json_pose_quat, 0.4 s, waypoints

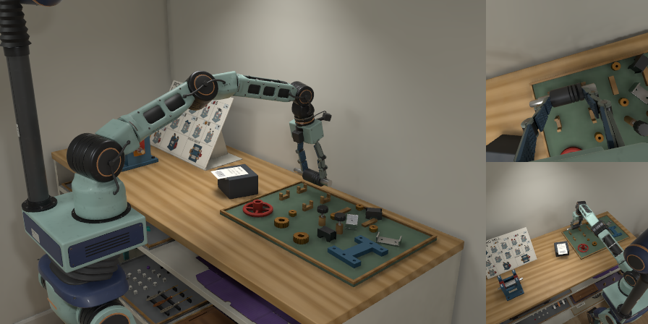R 787 -24 115, 25 0 -97, 0 -100 0, 74. Base. Camera -521 -1257 830, 59 72 -36, 77 -63 -1
{"arm": {"position": [0.787, -0.024, 0.115], "rotation": [0.002, 0.992, 0.001, 0.126], "gripper": 0.074}, "base": [0.000, 0.000, 0.000]}

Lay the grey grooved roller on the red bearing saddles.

{"arm": {"position": [0.786, -0.024, 0.119], "rotation": [0.004, 0.991, 0.001, 0.132], "gripper": 0.064}, "base": [0.000, 0.014, 0.000]}
